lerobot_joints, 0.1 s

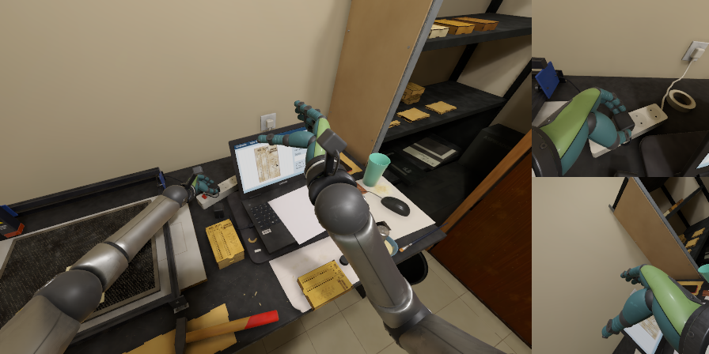R joints 25 16 -27 139 -19 -71 107, 529 -106 470, 79 60 -9, 61 -76 24, 96, tips 15 -12 123, 21 106 124, 4 106 125, -13 107 122, -28 104 102. L joints 51 17 -57 48 35 -24 75, 774 109 63, 30 -62 -72, -90 -43 -1, 34, tips 15 -22 124, 24 -73 126, 7 -70 126, -10 -42 56, -22 -42 51. Camera 131 -12 697, 72 -11 -68, -15 -99 0
{"right_j1.pos": 25.2, "right_j2.pos": 16.2, "right_j3.pos": -26.9, "right_j4.pos": 139.0, "right_j5.pos": -19.1, "right_j6.pos": -71.1, "right_j7.pos": 107.0, "right_grip.pos": 100, "right_thumb_x.pos": 14.9, "right_thumb_y.pos": -12.0, "right_thumb_z.pos": 123.1, "right_index_x.pos": 21.1, "right_index_y.pos": 105.6, "right_index_z.pos": 124.2, "right_middle_x.pos": 3.9, "right_middle_y.pos": 106.3, "right_middle_z.pos": 125.3, "right_ring_x.pos": -12.6, "right_ring_y.pos": 106.7, "right_ring_z.pos": 121.6, "right_little_x.pos": -28.1, "right_little_y.pos": 104.4, "right_little_z.pos": 102.2, "left_j1.pos": 50.5, "left_j2.pos": 17.1, "left_j3.pos": -56.8, "left_j4.pos": 48.1, "left_j5.pos": 35.4, "left_j6.pos": -23.9, "left_j7.pos": 74.7, "left_grip.pos": 36, "left_thumb_x.pos": 15.3, "left_thumb_y.pos": -22.0, "left_thumb_z.pos": 124.3, "left_index_x.pos": 24.1, "left_index_y.pos": -72.5, "left_index_z.pos": 125.5, "left_middle_x.pos": 6.7, "left_middle_y.pos": -70.4, "left_middle_z.pos": 125.9, "left_ring_x.pos": -9.8, "left_ring_y.pos": -42.0, "left_ring_z.pos": 56.1, "left_little_x.pos": -21.9, "left_little_y.pos": -41.8, "left_little_z.pos": 50.6}

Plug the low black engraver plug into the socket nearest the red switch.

{"right_j1.pos": 25.2, "right_j2.pos": 16.2, "right_j3.pos": -26.8, "right_j4.pos": 138.8, "right_j5.pos": -19.0, "right_j6.pos": -70.9, "right_j7.pos": 107.1, "right_grip.pos": 100, "right_thumb_x.pos": 14.9, "right_thumb_y.pos": -12.0, "right_thumb_z.pos": 123.1, "right_index_x.pos": 21.1, "right_index_y.pos": 105.6, "right_index_z.pos": 124.3, "right_middle_x.pos": 3.9, "right_middle_y.pos": 106.3, "right_middle_z.pos": 125.3, "right_ring_x.pos": -12.6, "right_ring_y.pos": 106.7, "right_ring_z.pos": 121.6, "right_little_x.pos": -28.1, "right_little_y.pos": 104.4, "right_little_z.pos": 102.2, "left_j1.pos": 49.9, "left_j2.pos": 16.3, "left_j3.pos": -57.5, "left_j4.pos": 45.8, "left_j5.pos": 35.7, "left_j6.pos": -21.8, "left_j7.pos": 74.2, "left_grip.pos": 20, "left_thumb_x.pos": 19.3, "left_thumb_y.pos": -61.3, "left_thumb_z.pos": 109.1, "left_index_x.pos": 21.7, "left_index_y.pos": -50.8, "left_index_z.pos": 119.3, "left_middle_x.pos": 5.6, "left_middle_y.pos": -49.4, "left_middle_z.pos": 117.4, "left_ring_x.pos": -10.0, "left_ring_y.pos": -41.8, "left_ring_z.pos": 56.4, "left_little_x.pos": -21.4, "left_little_y.pos": -41.4, "left_little_z.pos": 50.8}
